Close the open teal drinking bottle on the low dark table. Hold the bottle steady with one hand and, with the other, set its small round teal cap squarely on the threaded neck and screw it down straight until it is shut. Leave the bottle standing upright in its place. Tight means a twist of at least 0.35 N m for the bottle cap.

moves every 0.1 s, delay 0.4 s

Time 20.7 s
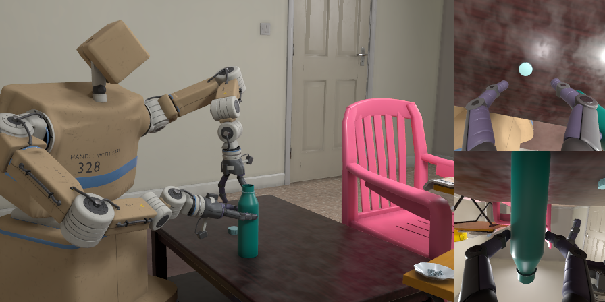C510 R514602581585526546453500588053t500462646i500532646e425580499 L507611627505600507579500439074t500546646i500455647e504516669

L499505500497474500500
L499503500498483500500
L500500500499492500500
L499498500499497500500
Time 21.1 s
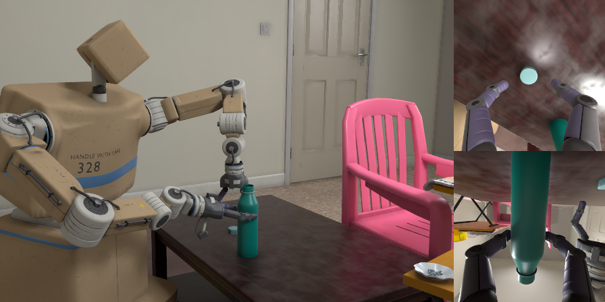C510 R514602581585526546453500588051t500463646i500532646e425580499 L507620629500600503599500486074t500546646i500455647e505523673

hold
hold
L499503499t500495500i500505500
L498507500
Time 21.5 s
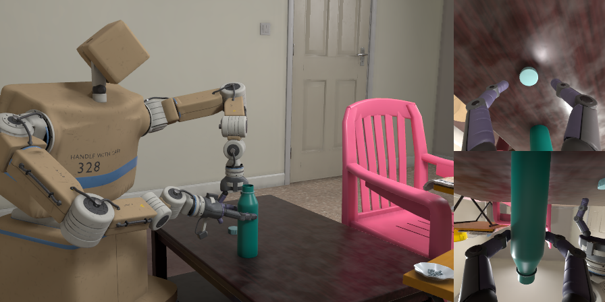C510 R514602581585526546453500588051t500463646i500532646e425580499 L507622629500600501600500507074t500546646i500455647e505525674

L498510500t500495500i500505500
L498511500t500495500i500505500e503514498
L498511500t500495500i500505500e503516498
L499509500t500495500i500505500
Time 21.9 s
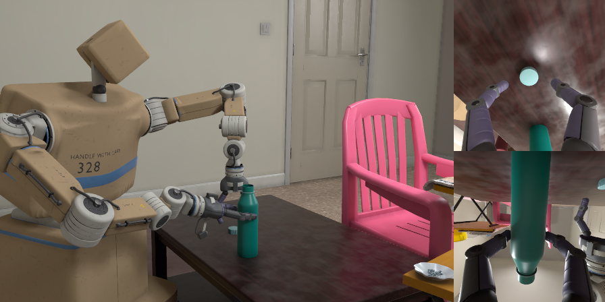C510 R514602581585526546453500588051t500463646i500532646e425580499 L507623628500600500600500508072t500545646i500456647e505525675

L499505500t500495500i500505500
L499503500t500495500i500505500
L499501500t500495500i500505500
Lt500495500i500505500
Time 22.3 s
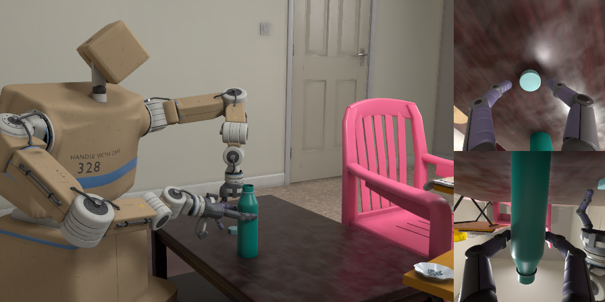C510 R514602581585526546453500588051t500463646i500532646e425580499 L506628629500600500600500508059t500538646i500462647e506530674

Lt500495500i500505500
Lt500495500i500505500
Lt500495500i500505500
Lt500495500i500505500
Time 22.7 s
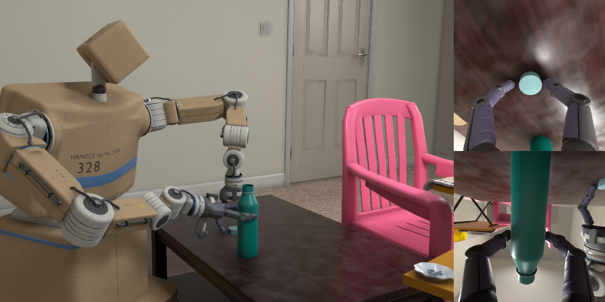C510 R514602581585526546453500588051t500463646i500532646e425580499 L506630628500600500600500508048t500532646i500467647e506532674

Lt500495500i500505500
Lt500494500i500505500
Lt500499500i500501500
Lt500490497i500516496
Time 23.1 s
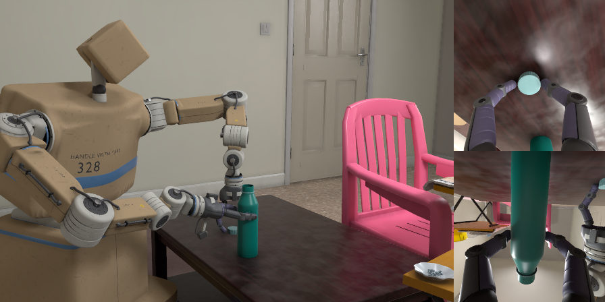C510 R514602581585526546453500588051t500463646i500532646e425580499 L506630628500600500600500508041t500527646i500470647e506532674

Lt500481492i500530489
Lt500474488i500538482
L499498500i500536483
L499493500t500474489i500537483
L499485500500497500500t500480493i500530489
L500473499500489500500t500487496i500521494
L500461498500480500500t500489497i500518495
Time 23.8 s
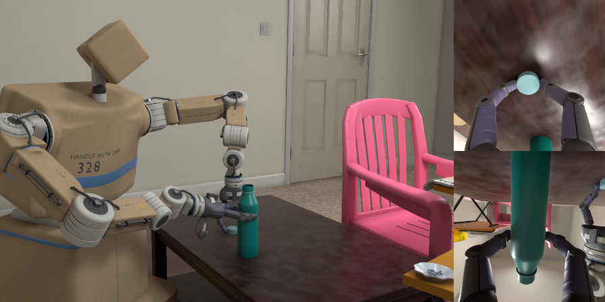C510 R514602581585526546453500588051t500463646i500532646e425580499 L506630628500600500600500508031t500522646i500474646e506532674

L500453494501473500500t500487496i500520494e496474500
L501449490501468500500t500484494i500524492e493464491
L502450485501466500500t500481493i500528490e493463487
L503451481500465500500t500479491i500531487e491464483
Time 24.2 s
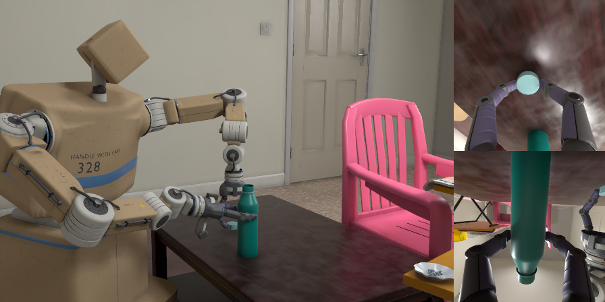C510 R514602581585526546453500588051t500463646i500532646e425580499 L506622628500600499598500519032t500522646i500474646e504526676

L504451477500465501500t500476490i500534485e491467480
L504453475500466501500t500474489i500537483e491471478
L504453474500465500500e488470475
L504454473500465500500e488473473
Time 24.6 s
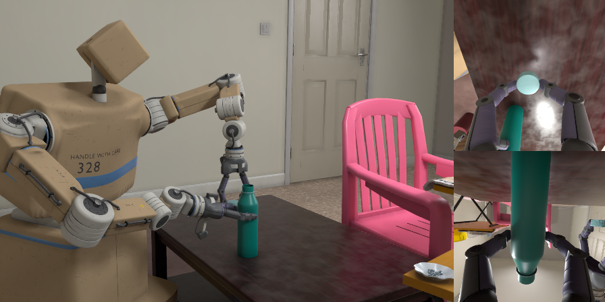C510 R514602581585526546453500588051t500463646i500532646e425580499 L507604625500600500583500556032t500522646i500474646e502515674

L505459469500465500500t500475489e488476466
L506465463500465500500e487479458
L508476456500465500500e490488451
L508488452500465500500e491496446
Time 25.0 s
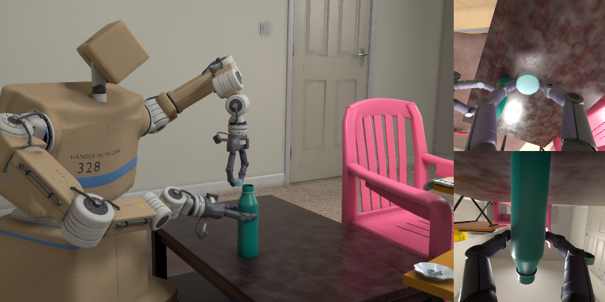C510 R514602581585526546453500588051t500463646i500532646e425580499 L509581613500600500537500593031t500521646i500474646e496498663

L508500456500466500500e495505450
L507506463499466499500e499511459
L505511475499465499500e502512473
L502513486499467499500e504511485
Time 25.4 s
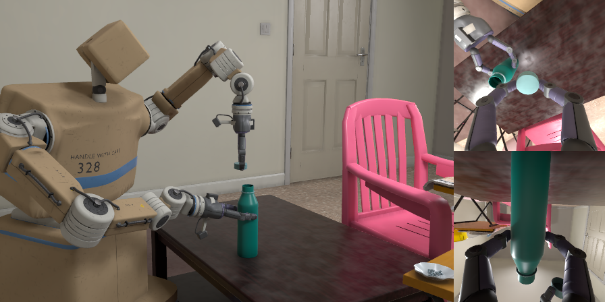C510 R514602581585526546453500588051t500463646i500532646e425580499 L513569596499600500486500599031t500521646i500474646e490491643

L500510495500473499500
L499507499500482499500
L499504500499490500500t500478491i500535485
L499502500t500484494i500526491
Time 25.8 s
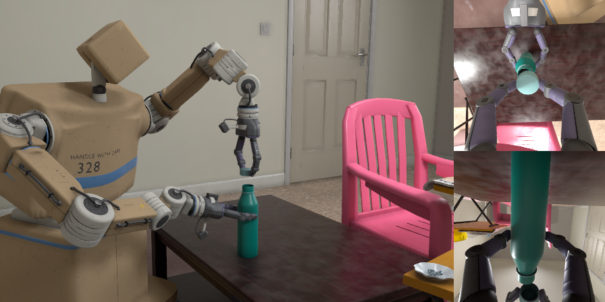C510 R514602581585526546453500588051t500463646i500532646e425580499 L515571583499600500445499583031t500521646i500474646e490494632

L499501501t500489497i500518495
hold
hold
L499499500t500488496
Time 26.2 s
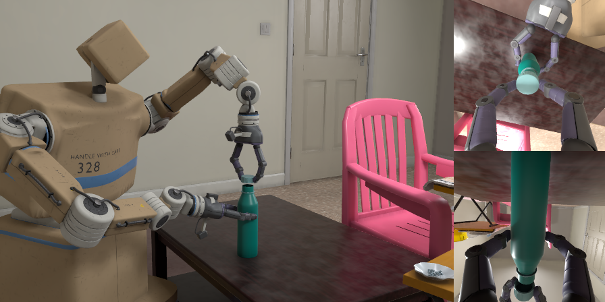C510 R514602581585526546453500588051t500463646i500532646e425580499 L516575581500600500422500563031t500522646i500474646e492497631

hold
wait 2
L499500502
L500502504
L500503503
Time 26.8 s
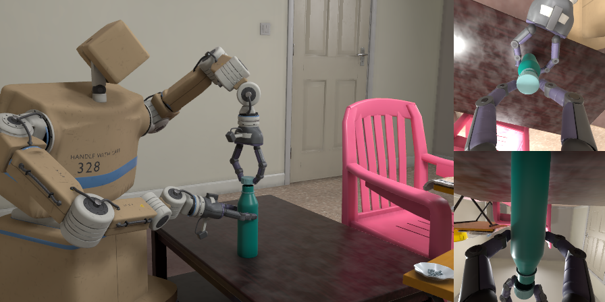C510 R514602581585526546453500588051t500463646i500532646e425580499 L516576581500600499423500563032t500523646i500474646e492497631

L499504501
L498504500
L499504500
L499503500
L499503501
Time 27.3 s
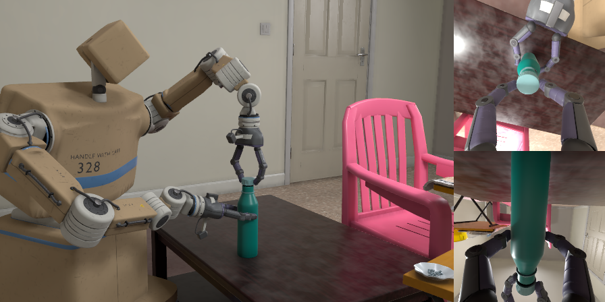C510 R514602581585526546453500588051t500463646i500532646e425580499 L516577582500600499423500563032t500523646i500474646e493498632

L499504501
L499504500
L499502500
L499498500t500485494i500523492
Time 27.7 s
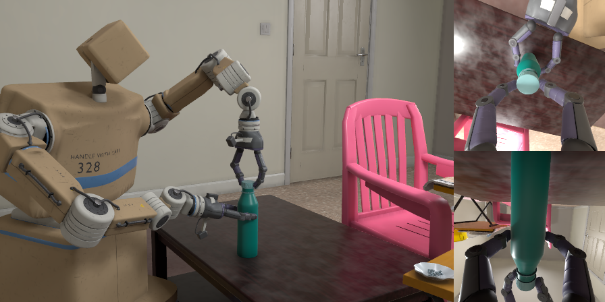C510 R514602581585526546453500588051t500463646i500532646e425580499 L516579582500600499423500563032t500523646i500474646e494499632

L499498501t500484494i500524491
hold
hold
Li500524492
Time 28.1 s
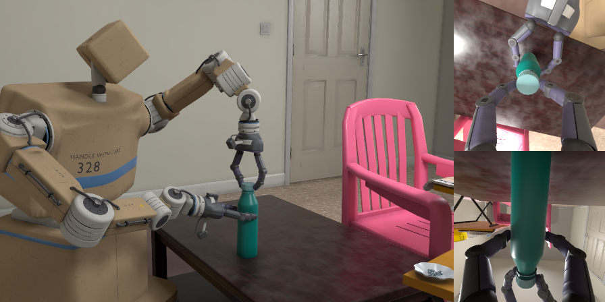C510 R514602581585526546453500588051t500463646i500532646e425580499 L516581582500600499423500563032t500522646i500474646e494500632

L499499500
L499499500500504500500t500486495i500522493
L499499500500516499500t500485495i500523492
L500500500500530499500i500524492
L500500499500544500500
L501500499500553500500t500482493i500527490
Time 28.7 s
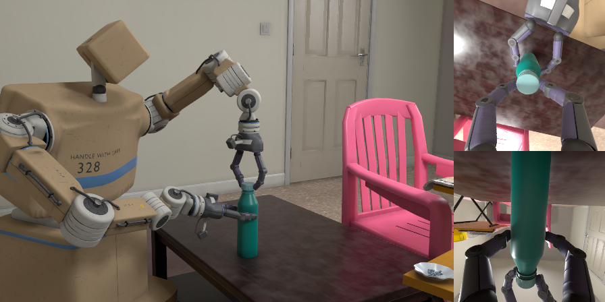C510 R514602581585526546453500588051t500463646i500532646e425580499 L516580582500600499423500563031t500522646i500474646e494500632

L501500498500556499500t500478491i500532487
L500500498500558499500t500475489i500536483
L499500498500556500500t500472487i500541480
L499500498500556500500t500469485i500544476
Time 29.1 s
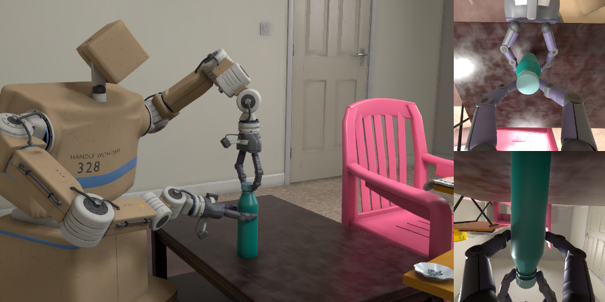C510 R514602581585526546453500588051t500463646i500531646e425580499 L516581582500600499463500593031t500522646i500474646e493498632

L499500498499556500500t500468483i500546474
L498499498499557500500
L497500498500557499500
L497500498500556499500
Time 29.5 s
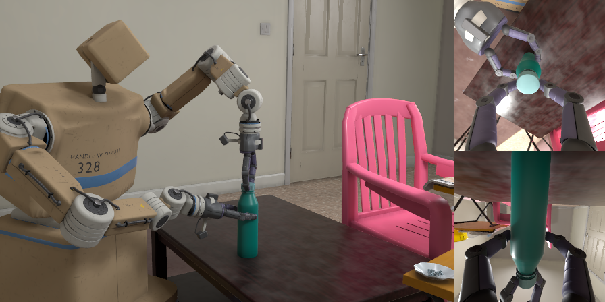C510 R514602581585526546453500588051t500463646i500531646e425580499 L517581581500600500536501593030t500522646i500475646e491496631

L497500499499557500500
L497499500499557500500
L497500500500557499500
L497500500500556499500
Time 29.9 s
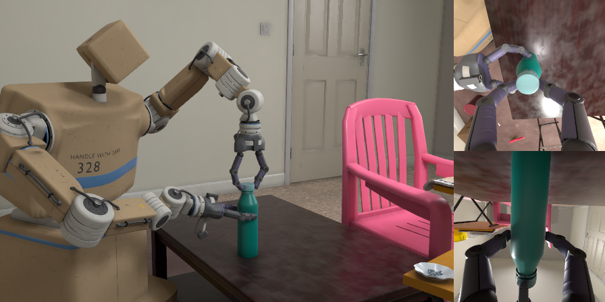C510 R514602581585526546453500588051t500463646i500531646e425580499 L516581580500600499596500526030t500521645i500474646e487492629

L497500501500557500500
L497500502499556500500
L497500502499556499500
L498500502499555499500
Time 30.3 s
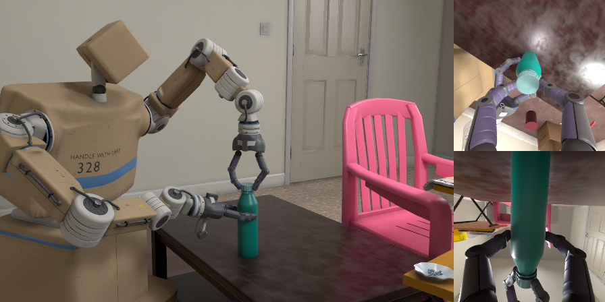C510 R514602581585526546453500588051t500463646i500532646e425580499 L516581580499600499584500446030t500521645i500474646e483490627

L498500502500551500500
L499500502500545500500
L499500502500536500500
L499500502499530500500
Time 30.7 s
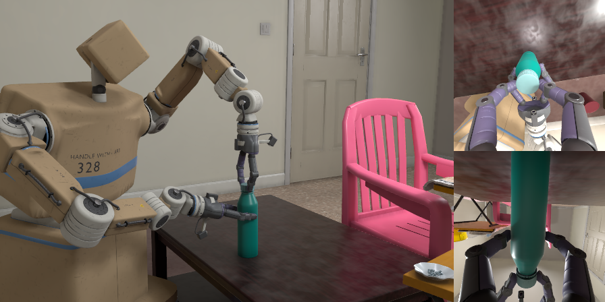C510 R514602581585526546453500588051t500463646i500532646e425580499 L515581580499600499516500401030t500521645i500474646e482488627

L499500501499524500500
L499500501500520500500
L499500501500515500500
L499500501499513500500
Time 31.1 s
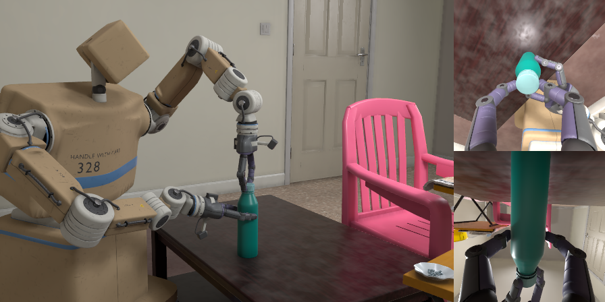C510 R514602581585526546453500588051t500463646i500532646e425580499 L515581581499600500461500408030t500521645i500474646e482488627

L499501501499511500500
L499500501500511500500
L499500501500512500500
L499500500500512500500
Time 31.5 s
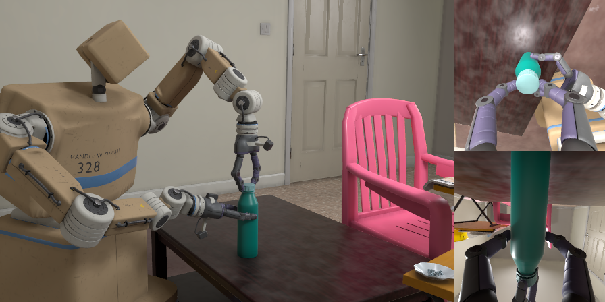C510 R514602581585526545453500588051t500463646i500532646e425580499 L515582581499600500433500425030t500521645i500474646e482488628

R499499500500500500500t500526493i500459483 L499499500500500500500
hold
hold
hold
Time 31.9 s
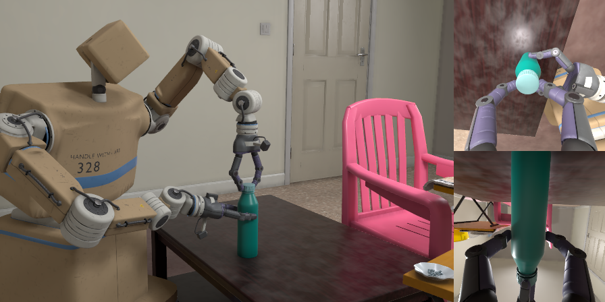C510 R514602580586526545454500589052t500464645i500533647e425580499 L515582581500600500423500436030t500521645i500474646e482488628

hold
Lt500470486i500545476
Lt500485495i500524492
Lt500501500i500500501
Lt500502500i500498500
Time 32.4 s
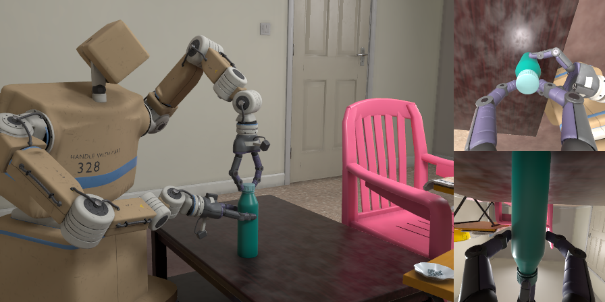C510 R514602580586526544455500589052t500464645i500533647e425581499 L515581581500600500424500435030t500521645i500474646e482488628

Lt500504500i500496500
Lt500508500i500494500
Lt500509500i500494500
Lt500506500i500498500
Lt500502500
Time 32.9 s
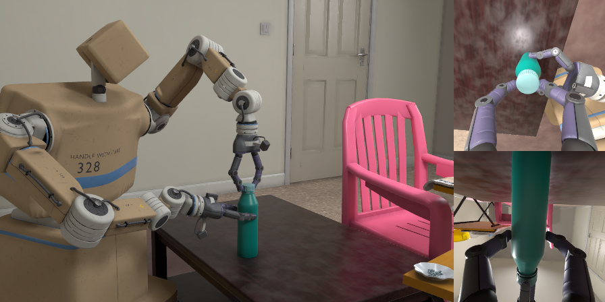C510 R514602580586526544454500589052t500464645i500532647e425580499 L515582581499600500424500435036t500524646i500472646e482488628

L499498501498499498500
L499498501495496495500
L499499501492495492500e509500521
L500499501491494491500e512502524
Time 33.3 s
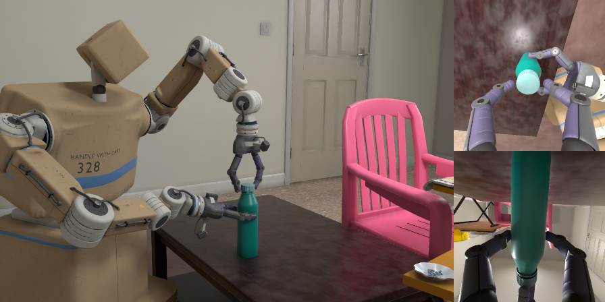C510 R514602580586526545454500589051t500464645i500532646e425580499 L515582581499600500423500436048t500532646i500468646e482488628

L500499501491494491500e512504523
L499498501491494491500e511505520
L499498501494496494500
L499498500497498497500
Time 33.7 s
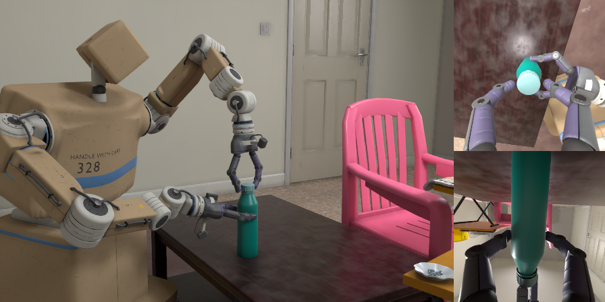C510 R514602580586526545454500589051t500464645i500532646e425580499 L515582581508599492427500432048t500532646i500468646e484487633

hold
hold
hold
hold
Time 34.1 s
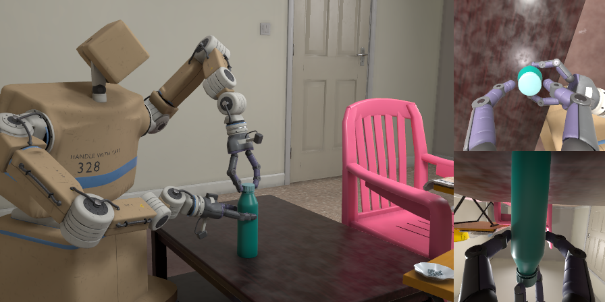C510 R514602580586526545454500589051t500464645i500532646e425580499 L515581582519597483432500426048t500532646i500468646e487488642

hold
L500499500
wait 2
Li500501500
Lt500496500i500505500
hold
Lt500496500i500505500
Lt500496500i500505500
Lt500496500i500505500
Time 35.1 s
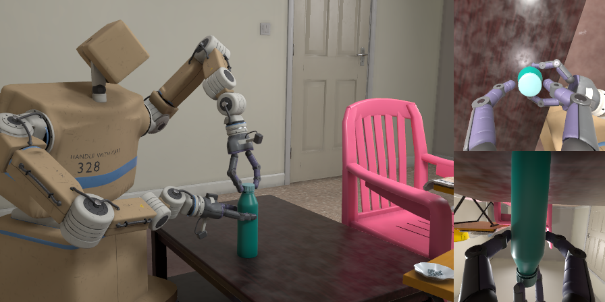C510 R514602580586526545454500589051t500464645i500532646e425580499 L516582581519596482432500426047t500532646i500468646e487488642

Lt500501500i500504500
Lt500495499i500508498
Lt500485495i500521492
Lt500475491i500533485
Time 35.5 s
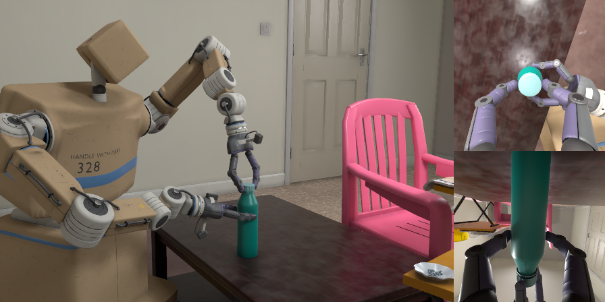C510 R514602581586526545454500589051t500464645i500532646e425580499 L516582581519596482432500426038t500528646i500474646e487488642

Lt500474489i500535483
Lt500474489i500536483
Lt500474490
Lt500475490
hold
Rt500525494i500461484
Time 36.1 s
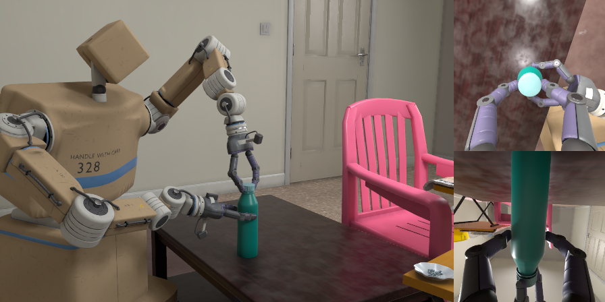C510 R514602581586526545454500589051t500464645i500532646e425580499 L516582581519596482432500426032t500525645i500477646e487488642

Rt500512498i500480495 L499497501t500481494i500528489
Rt500499500i500500501 L500494501t500488497i500519494e504504501
Rt500498500i500502500 L502490502t500489497i500517495e506505505
R499499499t500496500i500504500 L505486505t500487496i500519493e506505508
R496499498t500489500i500513499 L512487512500499500500t500484495i500523492e509508513
R493497497t500478500i500525500 L521492520500497500500e513513517
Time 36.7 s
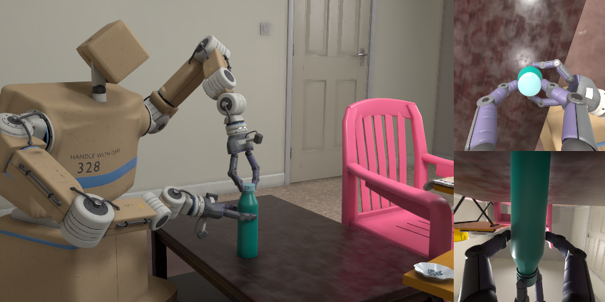C510 R514602581586526545454500589052t500463646i500532646e425580499 L516582582519597482432500426032t500525645i500476646e487488643

R489497495t500484500i500521500 L529496527500494500500e516518520
R484496492i500513500 L532497530500492500500t500482494i500526490e517521520
R480496490 L534498532501491499500t500479492i500530487e517523518
R478495489 L535499533501491499500t500476491i500533485e513520515
